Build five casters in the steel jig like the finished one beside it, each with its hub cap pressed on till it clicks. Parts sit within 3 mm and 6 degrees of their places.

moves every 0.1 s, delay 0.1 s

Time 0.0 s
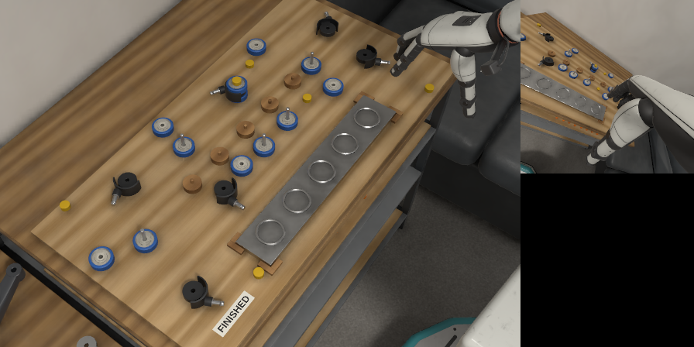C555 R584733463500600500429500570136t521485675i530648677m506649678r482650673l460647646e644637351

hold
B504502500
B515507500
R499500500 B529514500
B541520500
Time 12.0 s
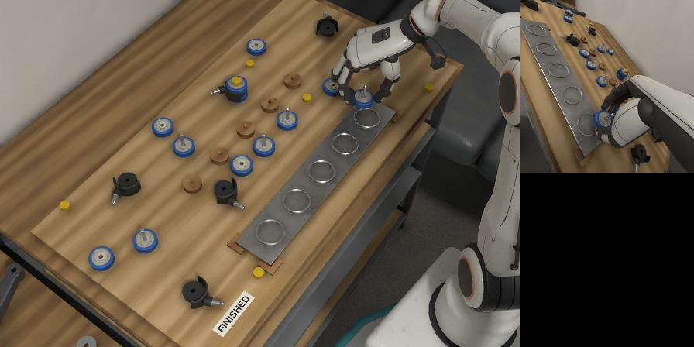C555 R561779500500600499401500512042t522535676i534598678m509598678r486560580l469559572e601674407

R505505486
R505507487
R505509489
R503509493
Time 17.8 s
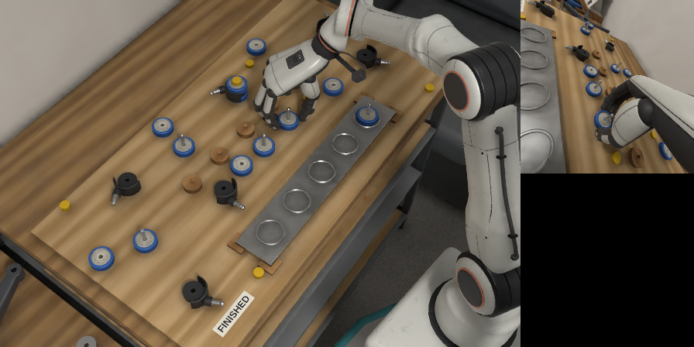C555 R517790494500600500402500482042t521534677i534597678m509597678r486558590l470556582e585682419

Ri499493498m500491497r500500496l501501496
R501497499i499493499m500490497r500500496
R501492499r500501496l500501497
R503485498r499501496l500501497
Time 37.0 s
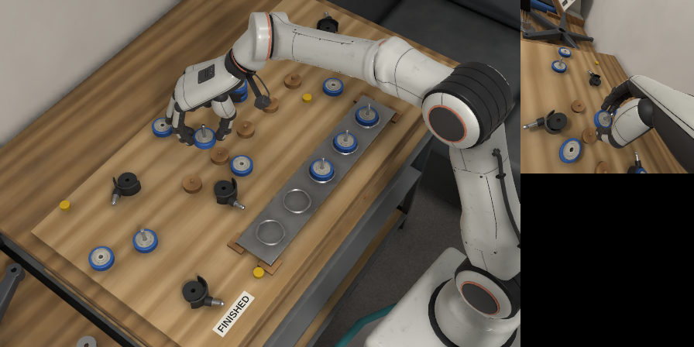C555 R476772465499600501400499498042t522534676i533598678m509598678r486560580l469560572e581674399

R553500470499498498500
R551500470
R551501471
R546502474498499499500
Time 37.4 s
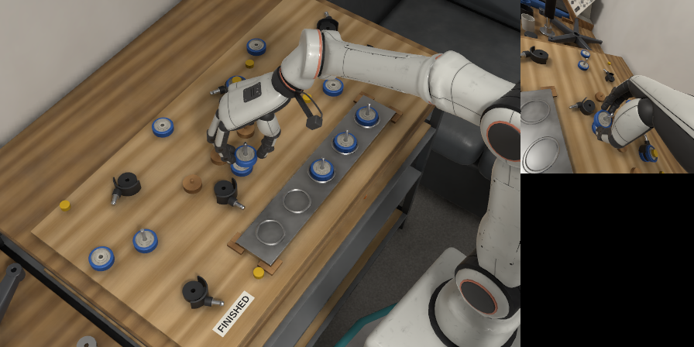C555 R502772451499600501400499496042t522534676i533598678m509598678r486561579l469560572e597669383

R538505479498498499500
R529512484
R519515489
R512513494
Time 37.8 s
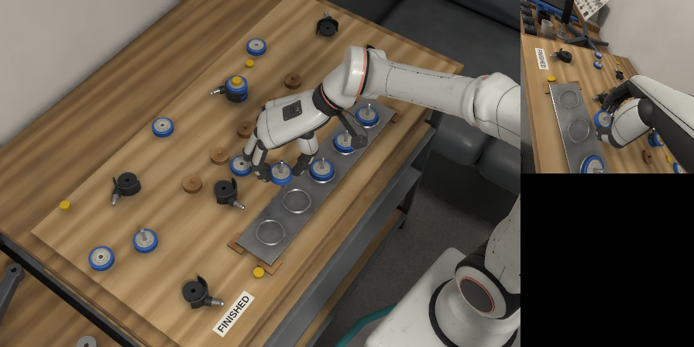C555 R514776444498600500400498495042t522534676i533598678m509598678r486561579l469560572e604668375

R506508497
R503504498
R501501499500500499500
hold
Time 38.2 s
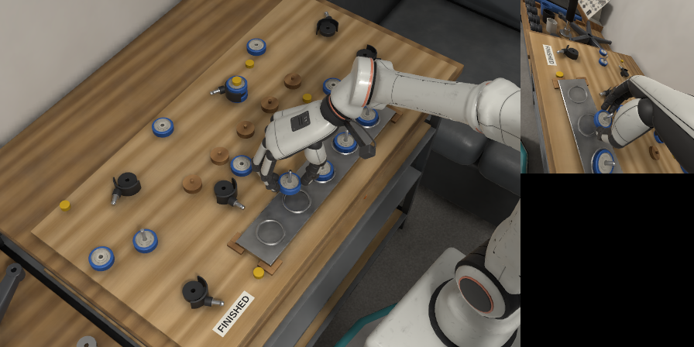C555 R516779442500600500400500495042t522534676i533598678m509598678r486561579l469560572e604668375

hold
hold
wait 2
R503500498
R505502495
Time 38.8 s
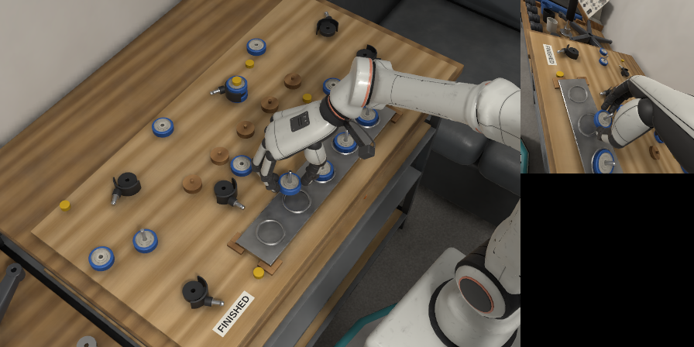C555 R516779442500600500400500495042t522534676i533598678m509598678r486561579l469560572e604668375

R507504492
R508506490
R508507491
R506508493
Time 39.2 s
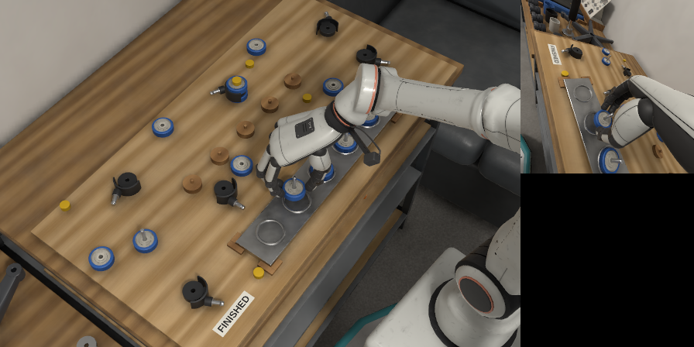C555 R520782438500600500400500495042t522534676i533598678m509598678r486561579l469560572e606668372

R503509497
R501508499
R500505500
R500503500
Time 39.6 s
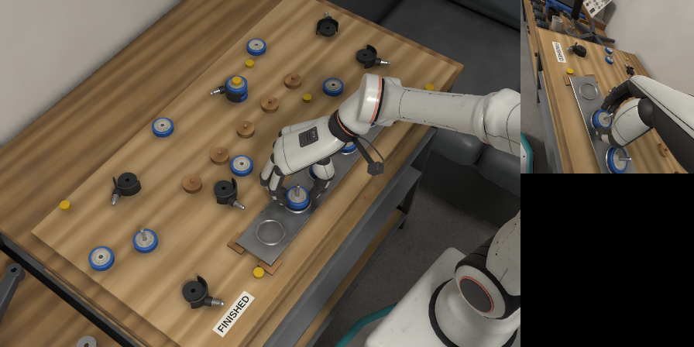C555 R520785437500600500400500495042t522534676i533598678m509598678r486561579l469560572e606668373

hold
hold
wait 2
R501500500500499500500t500511498i500495499m500494498
Rt500504500i500498500m500498500
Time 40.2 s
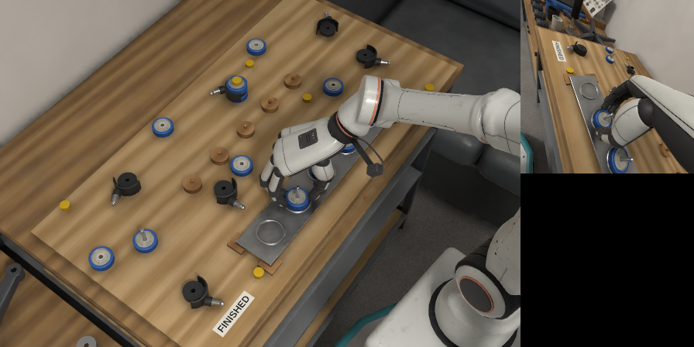C555 R520786437500600500400500494042t522534677i533598678m509598678r486561579l469560572e605668373

Rt500499500i500501500m500501500
Rt500499500
Rt500499500i500502500m500502500
Rt500498500i500503500m500503500
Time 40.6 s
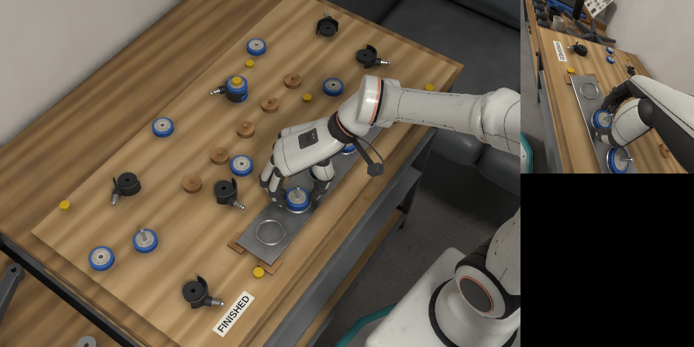C555 R520786437500600500400500494046t521532677i534600678m509599678r486561579l469560572e605668373

Rt500495500i500506500m500507500r500499502l500499502
Rt500494500i500506500m500508500r500496504l500500504
Rt500496500m500506500r500498508l500498505
Rm500501500r500499506l501497508
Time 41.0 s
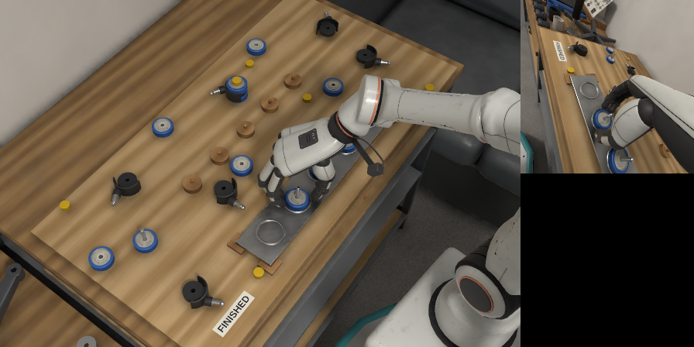C555 R520786437500600500400500494059t521527677i534606678m509608678r486557584l469559576e605668373

Rr500500504
Rr500500503l501500502
Rr500500503l501500502
Rr500500503
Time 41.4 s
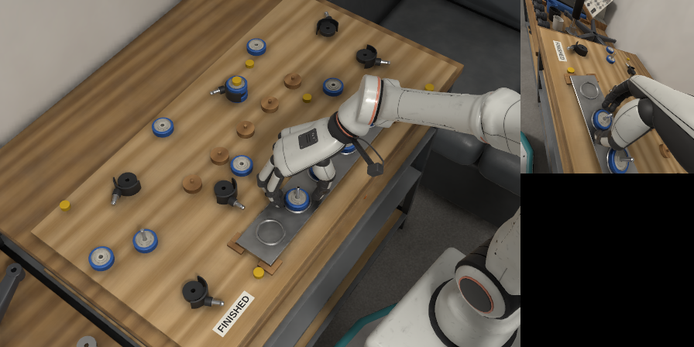C555 R520786437500600500400500494059t521526677i534607678m509607678r486558590l470557582e605668373

R501497500r500500503
R501492500r500500503l500499502
R499483499
R495473499500501500500
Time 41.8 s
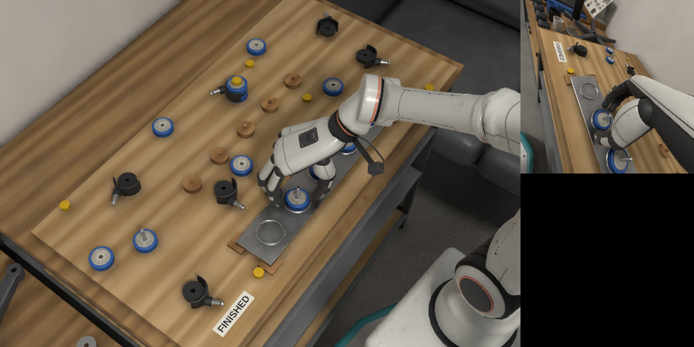C555 R520782437500600500400500494059t521526677i534607678m509607678r486557593l470555585e607668372

R485467496500503500500
R471467491500506500500
R459475487500509500500
R450490485500511500500
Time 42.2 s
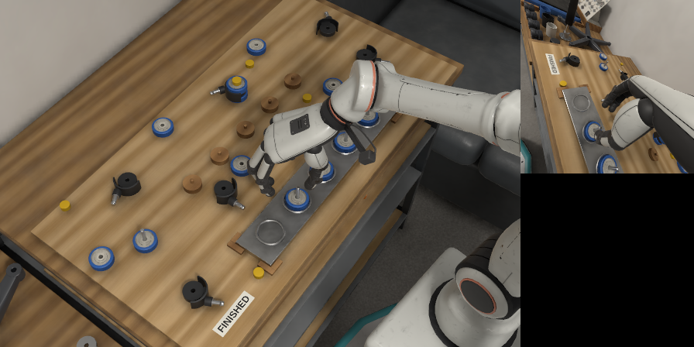C555 R508769434500600500400500503059t521526677i534607678m509607678r486557594l470555585e610669370

R445500484500512501500
R442502483500512501500
R443502483500512502500
R445502484500512502500
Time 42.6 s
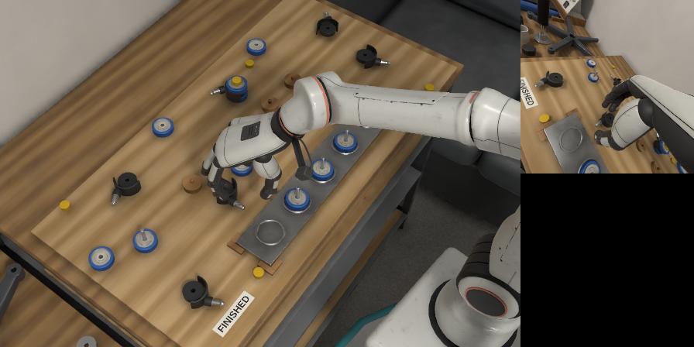C555 R487769428502600500402502519059t521526677i534607678m509607678r486557594l470555585e600668378

R446502484501512502500
R448502484501511502500
R449502485500511502500
R453502486500510502500
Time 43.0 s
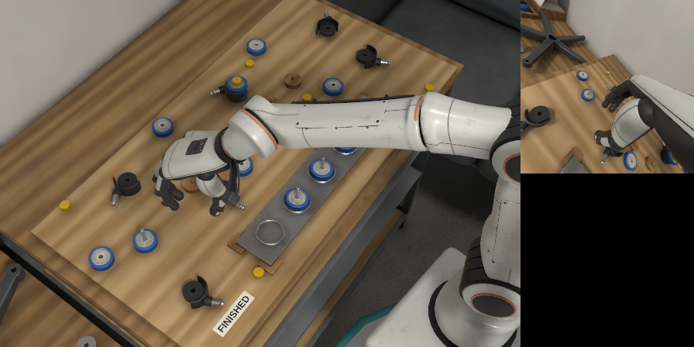C555 R463770421501600499407501536059t521526677i534607678m509607678r486557594l470555585e584671382

R459502488501509502500
R469503491501507502500
R477505494500505501500
R487507497500503501500
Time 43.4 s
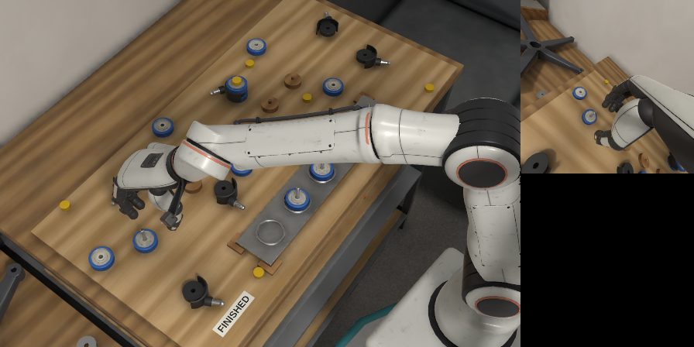C555 R445772416501600499412501548059t521526677i534607678m509607678r486557594l470555585e572674383

R494505499
R499502499
hold
hold
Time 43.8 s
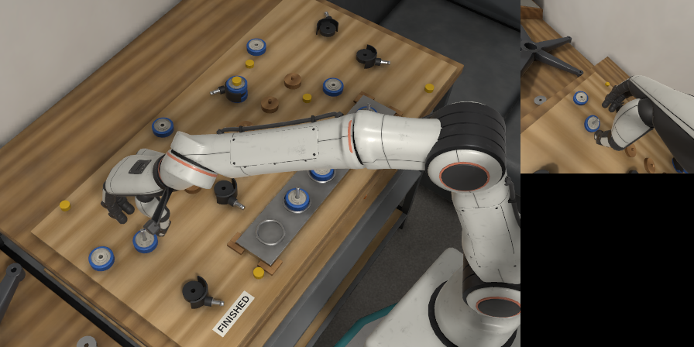C555 R443774415500600500413500549059t521526677i534607678m509607678r486557594l470555585e570675383

hold
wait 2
R502498501
hold
R502498500
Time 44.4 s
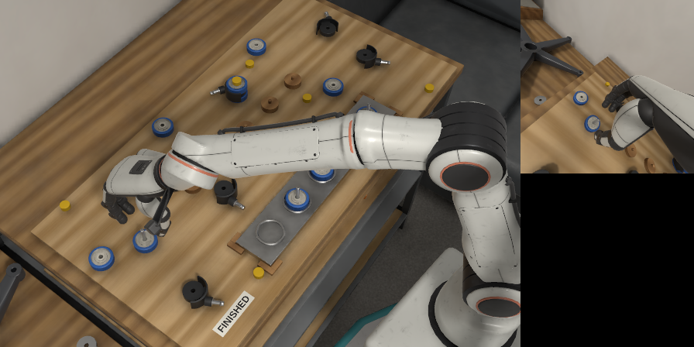C555 R443773415500600500413500549059t521526677i534607678m509607678r486557594l470555585e570675383

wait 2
R500502500
R499507499
R499516498
R499522498
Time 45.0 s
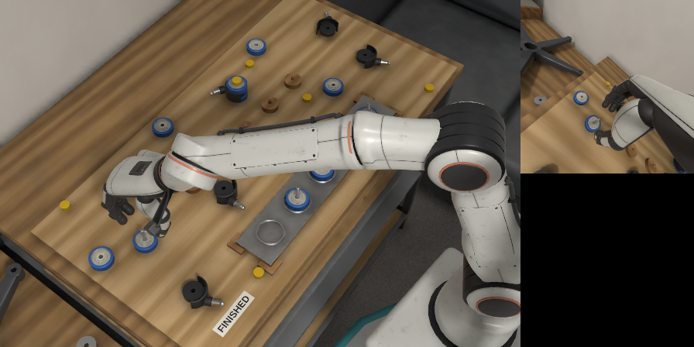C555 R442777415500600500413500549059t521526677i534607678m509607678r486557594l470555585e569676383

R499524499
R500521500t500504500i500497500m500497500
R502518500t500506500i500495500m500495500
R502513500i500495500
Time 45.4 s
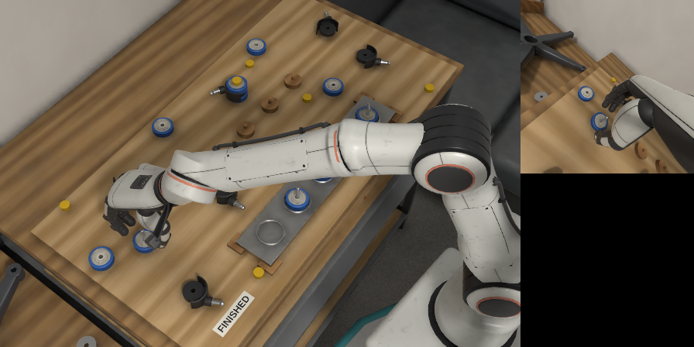C555 R442786415500600500413500549055t521528677i534605678m509605678r486557594l470555585e565678384

R501508500t500505500i500495500m500495500
R501505500t500505500i500495500m500495500
Rt500505500i500495500m500495500
Rt500501500i500499500m500499500
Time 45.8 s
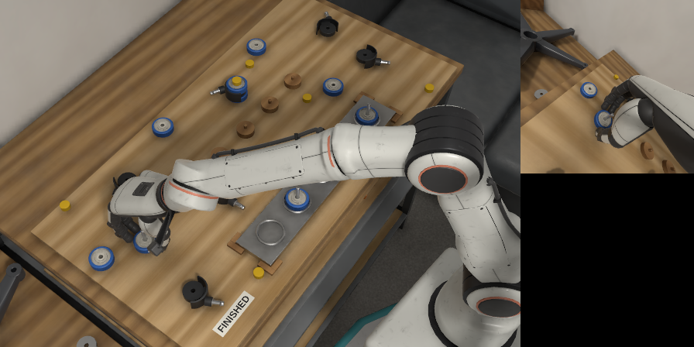C555 R442790415500600500413500549044t521533677i534598678m509599678r486557594l470555585e564678384

Rt500507498i499497499m500498499r500500499l501500499
Rt501512497i499495498m500495498r500500496l501501496
Rt501516496i499493498m500493497
Rm500493498r500500496l501501496
Ri499492499r500500496l501501496
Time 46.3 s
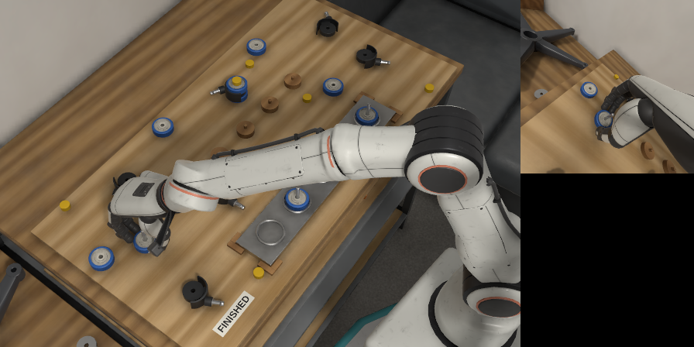C555 R442790415500600500413500549042t521535676i534598678m509599677r486557590l470556581e564678384

Rr499500496
Rt501514497r499501496l500501497
R503493500r500501496l500501497
R505486500
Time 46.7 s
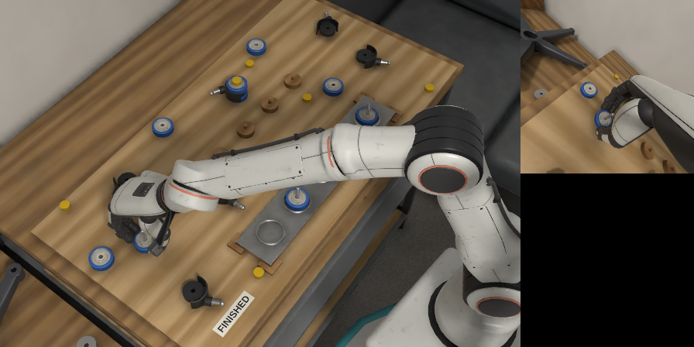C555 R442789415500600500413500549042t521535676i534598678m509599678r486558584l470558576e564678384

R509474501500498500500r500501496l500501497
R516466503500496500500
R531464505500492500500
R544471506500488499500r499502499l500501499
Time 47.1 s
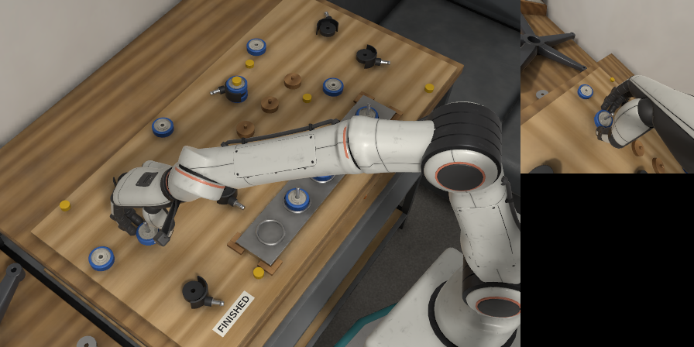C555 R447778415499600500410499544042t521535676i534598678m509599678r486559581l469559573e575673383

R550483507500487499500
R550494508499487499500
R550500508499486499500
R550500508499486499500
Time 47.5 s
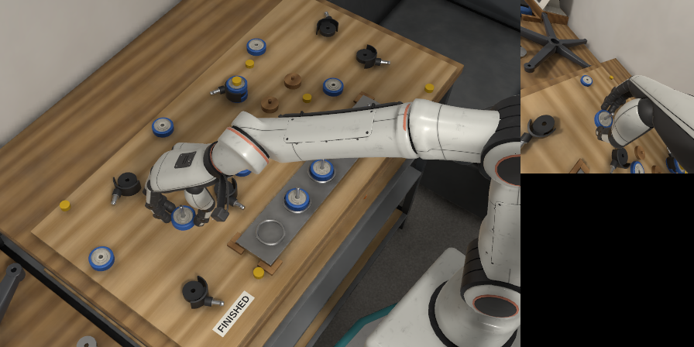C555 R468772418499600501404499526042t521535676i534598678m509599678r486560580l469560573e593669380

R551500508499487499500
R550500508499487499500
R550502507499486499500
R542508506499489499500
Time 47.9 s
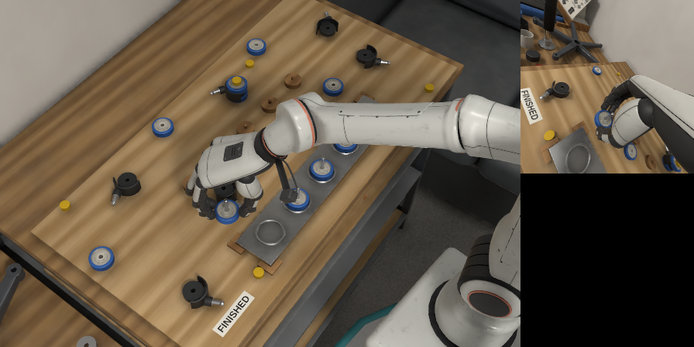C555 R490772422499600501400499506042t521535676i534598678m509599678r486560580l469560573e606668374

R531515505499492498500
R518516504500495498500
R510512502500497498500
R506506501
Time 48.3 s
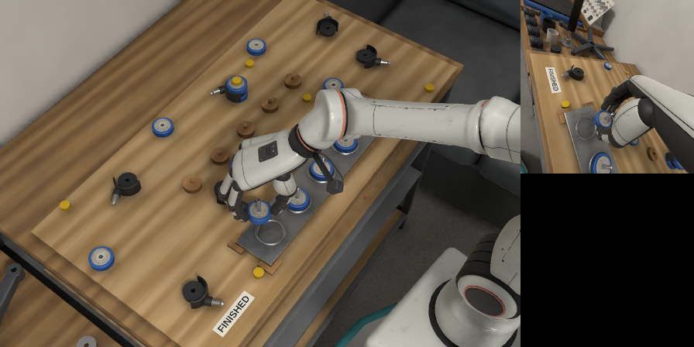C555 R501778423499600500400499494042t521535676i534598678m509599678r486560580l469560573e607668373

hold
R501500500
hold
hold
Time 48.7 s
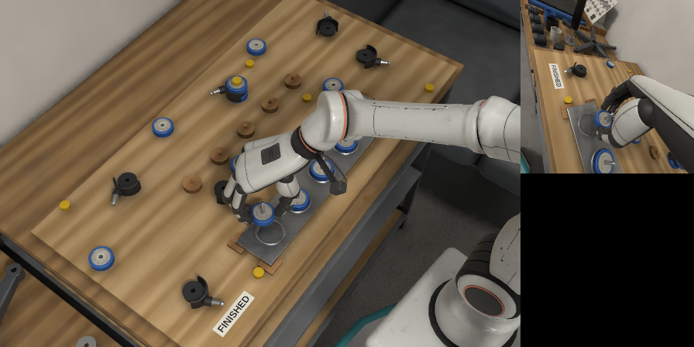C555 R502779423500600500400500494042t521535676i534598678m509599678r486560580l469560573e607668373

hold
hold
R500500500
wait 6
R502500498
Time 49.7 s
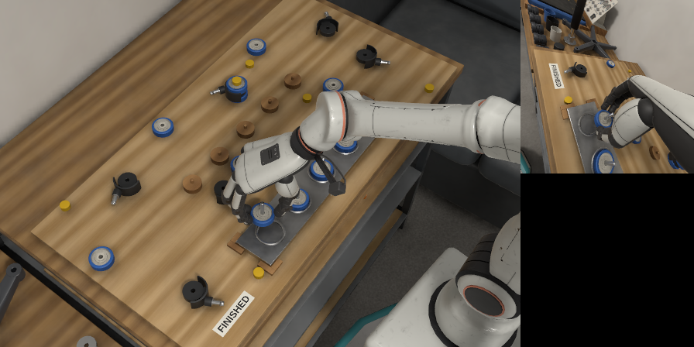C555 R502779423500600500400500494042t521535676i534598678m509599678r486560580l469560573e607668373

R504502495
R507504492
R509506490
R507508491
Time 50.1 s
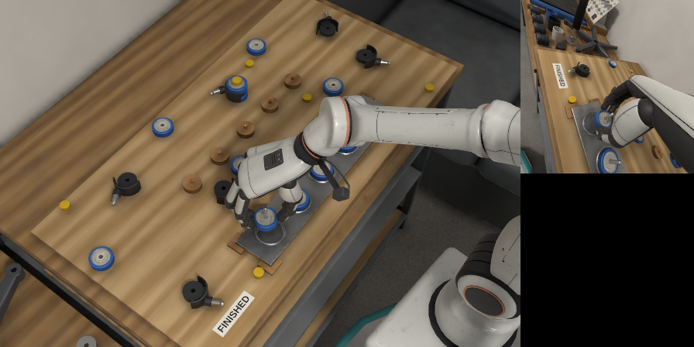C555 R505781420500600500400500494042t521535676i534598678m509599678r486560580l469560573e609668371

R505509493
R503509496
R502508499
R501505500
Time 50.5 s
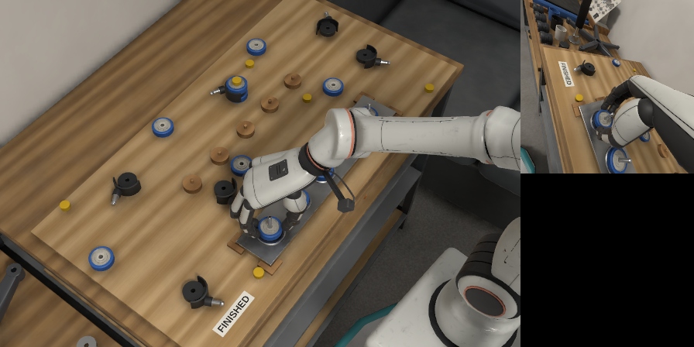C555 R506785418500600500400500494042t521535676i534598678m509599678r486560580l469560573e609668371

R500503500
hold
hold
R501500500t501511498i499494499m500495499r500501499
R501500500500499500500t500504500i500498500m500498500
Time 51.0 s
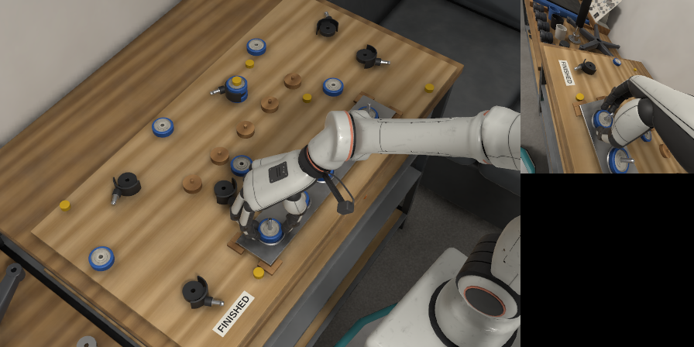C555 R506786418500600500400500494042t521535676i534598678m509599677r486560580l469560573e609668372

Rt500499500i500501500m500501500r500499500
Rt500499500r500499500
Rt500499500i500502500m500502500
Rt500498500i500503500m500503500
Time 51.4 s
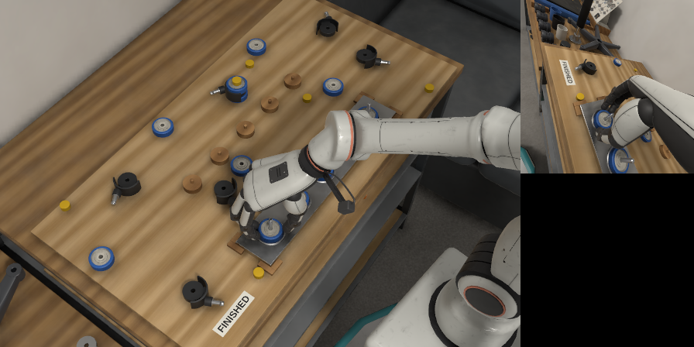C555 R506786418500600500400500493046t521532677i534600678m509600677r486560580l469560572e609668372

Rt500495500i500506500m500507501r500500502l500499502
Rt500494500i500506500m500509501r500499505l500500504
Rt500499500i500501500m500502501l500498505
R500495500t500497500i500503500m500503500r500498509l501497508
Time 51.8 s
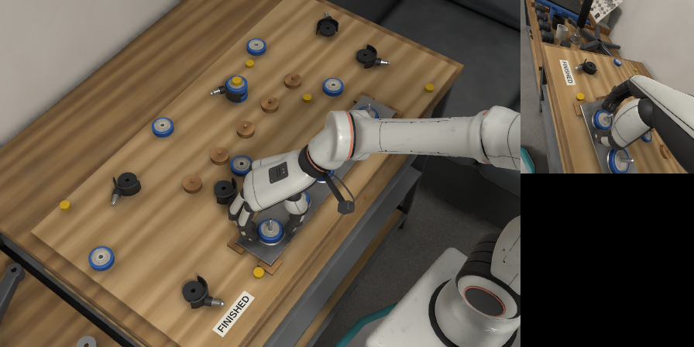C555 R506786418500600500400500493056t521528677i534605678m509607678r486559585l468558577e609668372

R500489499m500501500l502497505
R495480495500498501500r500499506l501498504
R489473490500497500500r500500503l501500502
R478476481500494500500r500500503l500500502
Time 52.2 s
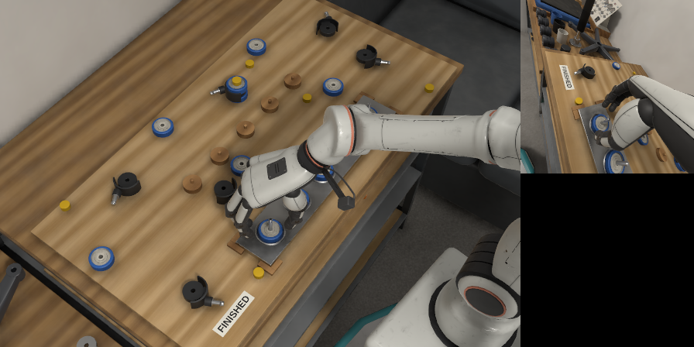C555 R502777415500600501401500490061t521525677i534608678m509608678r486557593l470556583e612669370

R466483471499491500500
R459495464499490500500l500500501
R456503462500489500500
R459506463499489501500
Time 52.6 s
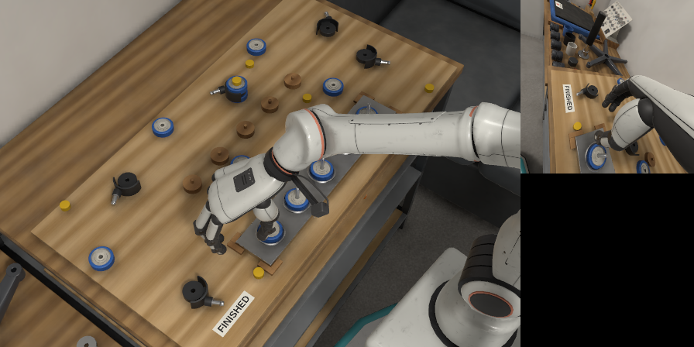C555 R486775402501600501403501476061t521525677i534608678m509608678r486557594l469556584e603668376

R463505467499490501500
R470504473499492502500
R478504480499494502500
R485502486499496502500
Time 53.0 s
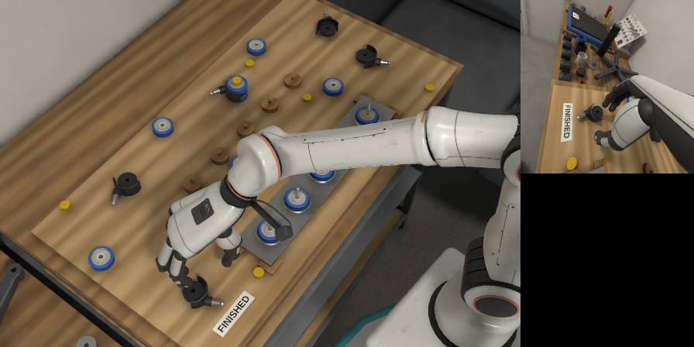C555 R472777389501600501407501463061t521525677i534608678m509608678r486557594l469556584e591669379

R491501491
R496500496499499501500
hold
R501499501
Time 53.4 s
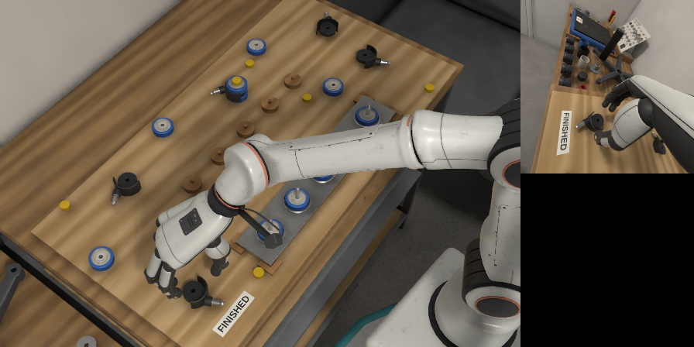C555 R469777387500600500408501462061t521525677i534608678m509608678r486557594l469556584e589670380

hold
hold
R501503500
R501507500
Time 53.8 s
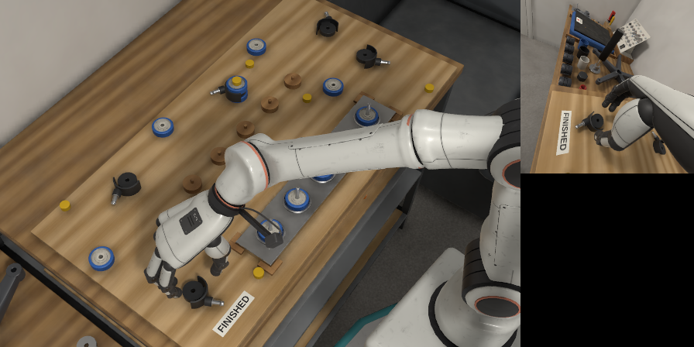C555 R469779387500600500407500462061t521525677i534608678m509608678r486557594l469556584e589670380

R502513500
R502519501t500502500i500497500m500498500
R501520501t500506500i500494500m500494500
R501515500i500494500
